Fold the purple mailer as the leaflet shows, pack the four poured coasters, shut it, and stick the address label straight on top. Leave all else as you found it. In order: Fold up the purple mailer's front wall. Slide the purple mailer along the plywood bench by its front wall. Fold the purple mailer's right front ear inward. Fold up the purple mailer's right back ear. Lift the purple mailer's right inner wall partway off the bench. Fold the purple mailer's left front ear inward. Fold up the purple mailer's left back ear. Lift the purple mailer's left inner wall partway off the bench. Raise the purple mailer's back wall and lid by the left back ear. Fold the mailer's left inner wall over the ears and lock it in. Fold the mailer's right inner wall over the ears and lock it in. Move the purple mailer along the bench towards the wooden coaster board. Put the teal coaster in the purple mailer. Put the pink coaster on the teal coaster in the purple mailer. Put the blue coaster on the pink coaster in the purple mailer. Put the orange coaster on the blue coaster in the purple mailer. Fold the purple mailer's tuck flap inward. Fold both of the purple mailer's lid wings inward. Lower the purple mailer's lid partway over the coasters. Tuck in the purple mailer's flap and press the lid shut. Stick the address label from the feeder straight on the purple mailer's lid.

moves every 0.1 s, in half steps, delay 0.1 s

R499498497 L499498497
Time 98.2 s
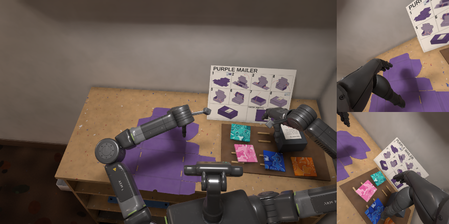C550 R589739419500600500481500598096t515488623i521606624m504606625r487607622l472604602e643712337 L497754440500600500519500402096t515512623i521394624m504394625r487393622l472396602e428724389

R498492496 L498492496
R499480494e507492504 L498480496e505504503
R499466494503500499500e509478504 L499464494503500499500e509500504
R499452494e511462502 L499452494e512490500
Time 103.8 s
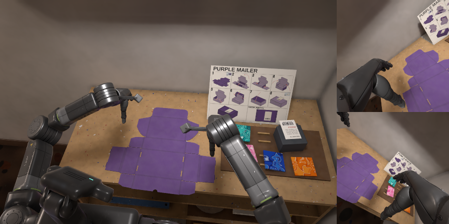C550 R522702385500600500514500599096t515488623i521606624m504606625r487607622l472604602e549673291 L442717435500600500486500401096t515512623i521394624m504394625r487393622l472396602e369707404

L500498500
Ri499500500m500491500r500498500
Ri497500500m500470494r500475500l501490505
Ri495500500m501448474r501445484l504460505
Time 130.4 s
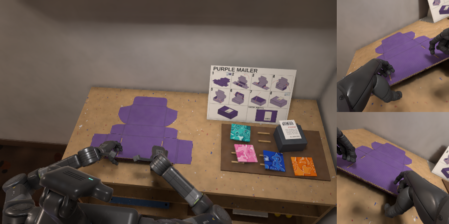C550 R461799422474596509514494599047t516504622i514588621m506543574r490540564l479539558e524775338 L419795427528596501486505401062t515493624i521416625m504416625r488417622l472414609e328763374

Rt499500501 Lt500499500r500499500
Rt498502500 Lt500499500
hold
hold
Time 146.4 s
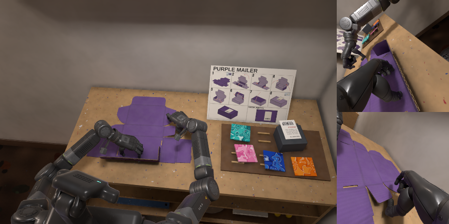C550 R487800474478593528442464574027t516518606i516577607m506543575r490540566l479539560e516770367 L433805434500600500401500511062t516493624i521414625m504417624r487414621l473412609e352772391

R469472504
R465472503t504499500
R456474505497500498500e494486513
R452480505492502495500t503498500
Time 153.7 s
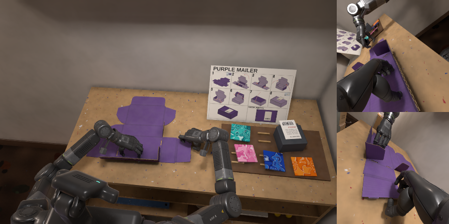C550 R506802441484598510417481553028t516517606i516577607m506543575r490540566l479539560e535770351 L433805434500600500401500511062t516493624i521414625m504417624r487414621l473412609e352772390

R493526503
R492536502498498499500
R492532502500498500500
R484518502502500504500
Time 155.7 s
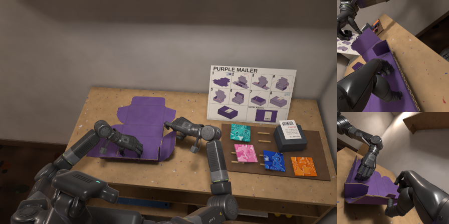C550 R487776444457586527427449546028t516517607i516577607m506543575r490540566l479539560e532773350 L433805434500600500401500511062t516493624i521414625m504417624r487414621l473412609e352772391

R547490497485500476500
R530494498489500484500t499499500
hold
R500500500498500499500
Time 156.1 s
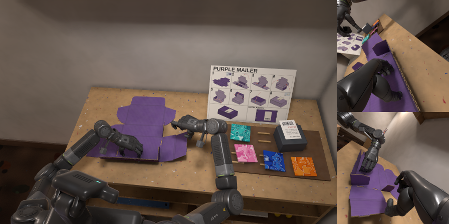C550 R496774443468593520421463549028t517517606i516577607m506543575r490540566l479539560e536766353 L433805434500600500401500511062t516493624i521414625m504417624r487414621l473412609e352772391

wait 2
Rt500500501i500501502
Rt501496508i500507510m499501511r500499505l500499501
Rt502487515i501517516m498509531r499501525l501497513
Rt498477514i503522513m498538546r497526550l499509538
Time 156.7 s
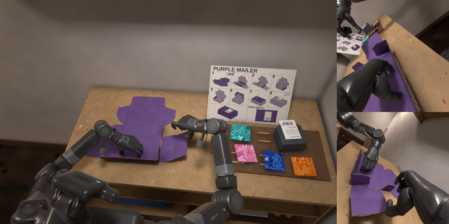C550 R496774443468593520421463549039t517511616i516587619m506544589r490538575l479537564e537766353 L433805434500600500401500511062t516493624i521414625m504417624r487414621l473412609e352772391

Rt499477508i505516506m498559536r497557548l494542546
Rt499486502m500551516r499556527l491562527
Rt500495500i502504500m501524501r500535505l495549504
Rt499498499m500509499r500518498l499524494
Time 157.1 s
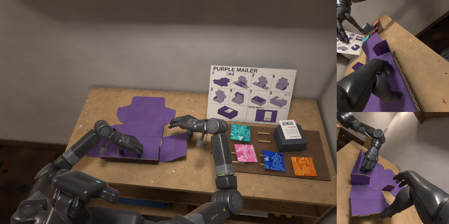C550 R496774443468593520421463549096t516489624i521603625m504602626r488594624l472588609e536766353 L433805434500600500401500511062t516493624i521414625m504417624r487414621l473412609e352772391

Rm500503500l501508496
R485498497499494494500t499505501i500490501m500493500r500497499l501493503 L492504497
R460498491495484485500t500511501i500485501m500487500r500490499l500495503 L491470496500498504500
R438496486491476477500t500515501i500487500m500488500r500489500l500496502 L486432500500496504500
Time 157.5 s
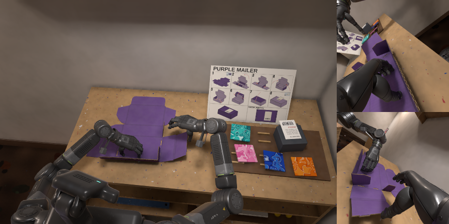C550 R493775442471594517418467546087t515494624i521595626m504598625r487599622l472595607e536765355 L432804434498600500401498510061t515491624i521414625m504416625r487414621l473412609e352772391

R428494482490474475500t500513500i500490500m500488500r500489500l500495502 L480402506t500501500m500499500
R429492480492474476500t500505500i500495500m500495500r500495500l500493502 L473400504502498501500
R455494485495484482500t500505500i500497500m500495500r500496500 L479434503500498500500
Rt500505500i500498500m500499500r500496500
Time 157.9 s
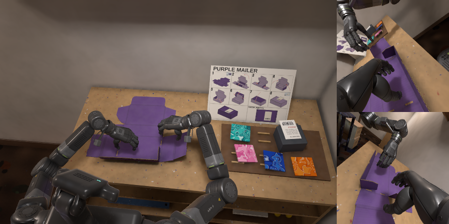C550 R481774439484598508408482534067t515505624i521586625m504588625r487590622l472589609e532761361 L429787435498600501400498508062t515492624i521415625m504415625r487414621l473412609e350766394

R499500497t500501500i500499500r500499500 L498498499
Rt500501500m500499500r500498500e503496499 L501498498
hold
hold
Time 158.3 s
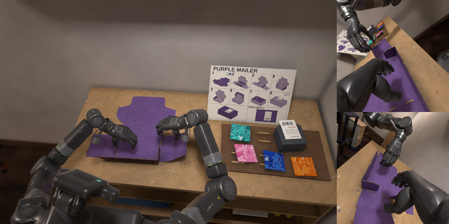C550 R481774439485599507407484533062t515508624i521585625m504587625r487587622l472588609e531760363 L428786435498600500400498508062t515492624i521415625m504415625r487414621l473412609e350765395

R478496490497492493500m500499500 L488472500501498498500
R457496486494484487500 L477452502501494498500
R437496483494476480500 L465456492501482498500
R433500483494476477500 L456484476501472498500
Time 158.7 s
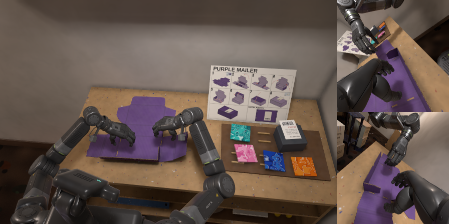C550 R476774437491599504404490527062t515509624i521585625m504586625r487586622l472588609e530759365 L426780435498600500400498505062t515492624i521415625m504415625r487414621l473412609e348763395

R427508481495482482500 L452498467501464498500
R425522483497490491500 L453498465500462500500
R424534484498496496500 L458498466498462499500
R428542487 L460500467498462499500
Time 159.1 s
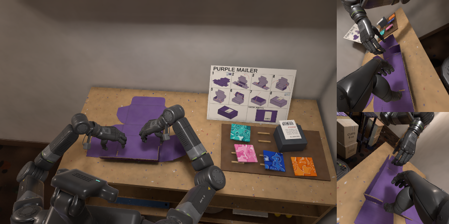C550 R461777434501600500401501516061t515509624i521585625m504586625r487586622l472588609e522757372 L416779429499600500402499480062t515492624i521415625m504415625r487414621l473412609e337765389

R444560487 L460500470500462500500
R462578489 L460498470500462500500
R480590490 L463498469500462500500
R489588491 L464498467500462500500
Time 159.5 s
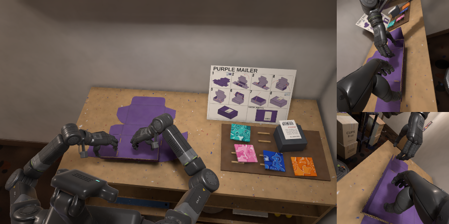C550 R451793432502600500401502516061t515509624i521585625m504586625r487586622l472588609e516766371 L407779423500600500412500452062t515492624i521415625m504415625r487414621l473412609e325767380

R495572492 L466500468500462500500
R499550497 L465500470500462500500
R501534498 L465498473500462500500
R501528498 L465498473500462500500
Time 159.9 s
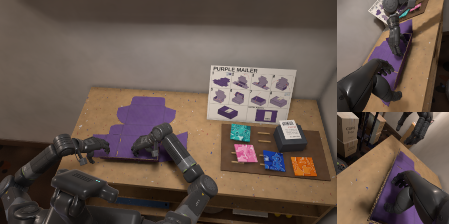C550 R450804431502600500401502516061t515509624i521585625m504586625r487586622l472588609e515771368 L401780418500600500426500433062t515492624i521415625m504415625r487414621l473412609e319767375

R501516498 L468498472500462500500
L470500476499464502500
Ri500502500 L481500485499476502500
Rm500502501
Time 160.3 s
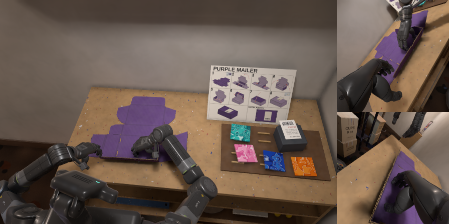C550 R450805432500600501401500516060t515509624i521584625m504584625r487586622l472588609e515772367 L394779412500600500446501416062t515492624i521415625m504415625r487414621l473412609e314766370

hold
hold
Rt500499500i501503501
hold
Rm499503501 L503498502
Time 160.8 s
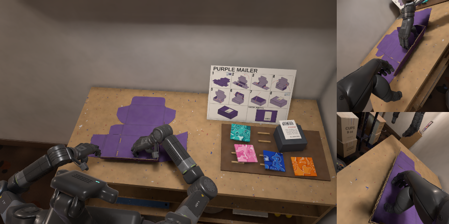C550 R450805432500600501401500516061t515508624i521584625m504584625r487586622l472588609e515772367 L394779412500600500447500415062t515492624i521415625m504415625r487414621l473412609e314766370

Ri500504500m499503501 L503500502
L503500502
hold
Rm499503501
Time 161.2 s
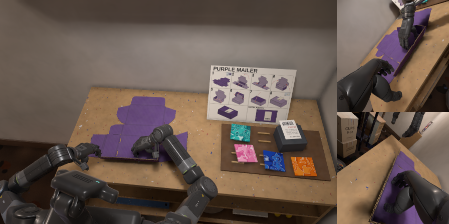C550 R450805432500600501401500516061t515508624i521584625m504585625r487586622l472588609e515772367 L394780412500600500447500415062t515492624i521415625m504415625r487414621l473412609e314767370

Ri500505500
hold
Lt500502500i500497501m500505498r500502500
Rt500500501 Lt500508501i498491501m500519490r500516496l501508501
Rm499504501 Lt501511501i496484500m501537470r501535481l504531496
Ri501505500 Lt500512499i495485498m502534456r502541458l507548474
Lt500512498m502518463r503527455l505537456
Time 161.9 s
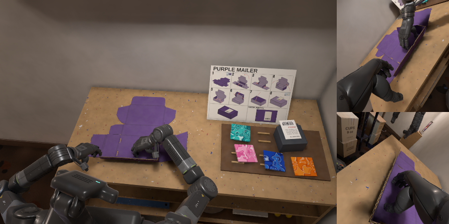C550 R450805432500600501401500516062t515508625i521587625m504585625r487586622l472588609e515772367 L394780412500600500447500415064t515500625i519404626m504438612r487434615l474426610e314767370

Rm500504501 Li499496499r501509471l502515461
Rt500500499i500501500 Ll500500478
Li500499500m500500498r500500498l500499494
Ri500500501 Lr500500498l501500498
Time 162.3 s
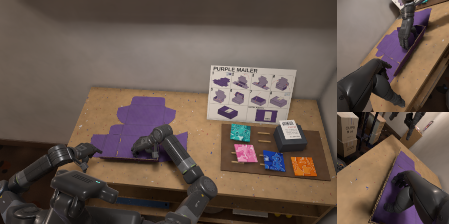C550 R450805432501600501401500516063t515508625i522588625m504585625r487586622l472588609e515772368 L394780412500600500447500415070t515511623i516396624m506456575r490460570l479462564e314767370

Rt500504500i500497500m500500501 Ll500500498
R504518498t500509500i499494500m500498500 L500508500t500492501i499504501r500499496
R507526497496498495500t500508500 L500532500t500491501i499509501l500499498
R508530498t500506500i499496500m500499500 L501552498t500492501i500509501
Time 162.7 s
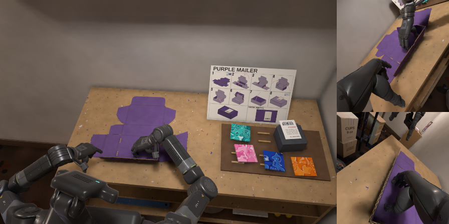C550 R450805432500600501401500516062t515508624i521587625m504584625r487586622l472588609e515772367 L394780412500600500447500415069t515510624i515396624m506456574r490460568l479462561e314767370

R508532498t500505500 L501560498t500499500i500503500
Rt500504500i500497500m500500501 L502556501t500494501i500505501m500500499r500500499
Rt500503500 L502554504t500499500i500502500m500501500r500501500
Rt500502500 L502546504t500495501i500507501m500500499r500500499
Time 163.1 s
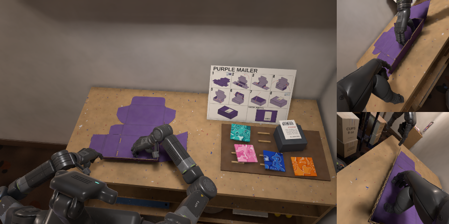C550 R450805432500600500401500515062t515508624i521587625m504584625r487586622l472588609e514771368 L394791412500600500447500415057t515502625i515405625m506456574r490459566l479461559e312770364

L502526504t500491501i500510501m500500497r500500497l500500497
Ri500498500 Lt500501500i500498500m500500501r500500501l501500500
Lt500504499i500494499m500500502l500500501
Rm500501501 Lr500500502
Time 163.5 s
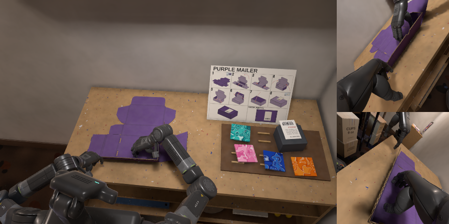C550 R450805432500600500401500515062t516508624i521587625m504584625r487586622l472588609e514771368 L394797412500600500447500415046t515495626i515413626m506456572r490460564l479461558e312772362

Rt499502501
hold
hold
L504500505
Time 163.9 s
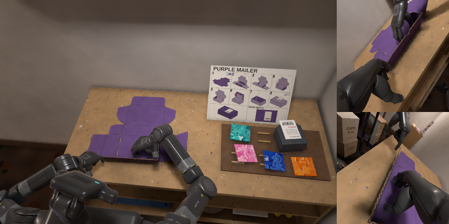C550 R450805432500600500401500515062t516508624i521587625m504584624r487586622l472588609e514771368 L394797412500600500447500415055t515501624i515406625m506456574r490460566l478461559e312772362

hold
R511532498498500496500
Rt500503500i500497501
hold
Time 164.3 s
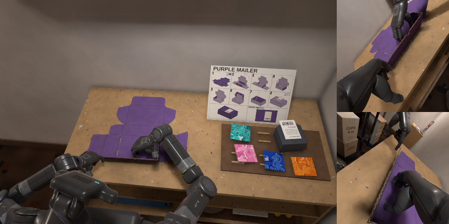C550 R450805432501600501401501515062t516509625i521587625m504584624r487586622l472588609e514771368 L394797412500600500447500415055t515501624i515406625m506456574r490460566l478461559e312772362

L501500506t500499500i500502500
L503500525t500495499i500505498
L504500553i500505497
L518500569500496500500t500495497i500506493
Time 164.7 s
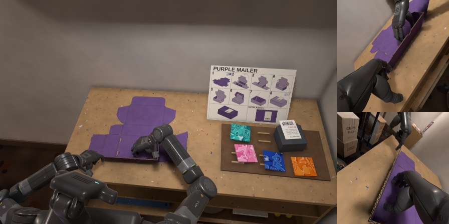C550 R450805432500600501401500515062t516509624i521588625m504585625r487586622l472588609e514771368 L394797415500600500447500415049t515497624i515411624m506456574r490460566l478461559e313772362

L533500574500492500500t500495493i500504492
L553500565500490500500i500503492
L564500556500488500500t500497494i500502492
L568500539500484500500t500495491i501503492
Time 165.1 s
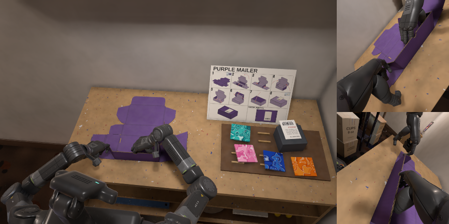C550 R450805432500600501401500515062t516509624i521588625m504585625r487586622l472588609e514771368 L401797428500600500452500412039t515491617i515419614m506456574r490460566l478461559e322775371

L565500525500480500500t500495492i501503495
Rt499502500 L555500514502482501500t500495493i501504498
L545500508502484501500t500496496i500504499
L534500503500486500500t501495498i501505500
